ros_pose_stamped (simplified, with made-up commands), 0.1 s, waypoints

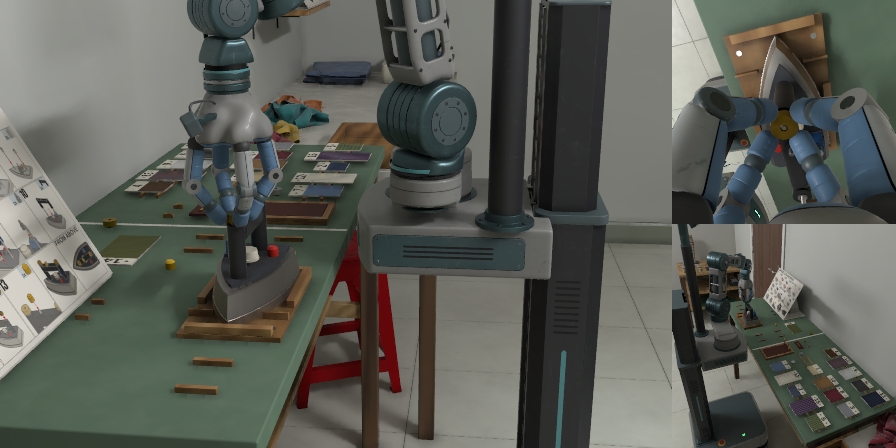R 301 382 155, 0 0 -100, 54 -84 0, 22, tips 0 -21 157, 21 0 157, 0 21 157, -21 0 157. Base. Camera -12 1470 493, 15 -94 -31, -99 -15 -2
pose: {position: {x: 0.3006, y: 0.3816, z: 0.1552}, orientation: {x: -0.960, y: -0.282, z: 0.001, w: 0.001}}
gripper: {position: 0.0225}
thumb: {thumb_x: 0.0000, thumb_y: -0.0208, thumb_z: 0.1570}
index: {index_x: 0.0207, index_y: 0.0000, index_z: 0.1575}
middle: {middle_x: 0.0000, middle_y: 0.0206, middle_z: 0.1575}
ring: {ring_x: -0.0208, ring_y: 0.0000, ring_z: 0.1571}
base: {forward: 0.0000, left: 0.0000, turn_left: 0.000}

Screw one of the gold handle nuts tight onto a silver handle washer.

pose: {position: {x: 0.2997, y: 0.3814, z: 0.1554}, orientation: {x: -0.959, y: -0.284, z: -0.001, w: -0.002}}
gripper: {position: 0.0270}
thumb: {thumb_x: 0.0000, thumb_y: -0.0233, thumb_z: 0.1570}
index: {index_x: 0.0219, index_y: 0.0000, index_z: 0.1572}
middle: {middle_x: 0.0000, middle_y: 0.0222, middle_z: 0.1573}
ring: {ring_x: -0.0227, ring_y: 0.0000, ring_z: 0.1571}
base: {forward: 0.0000, left: 0.0001, turn_left: 0.000}
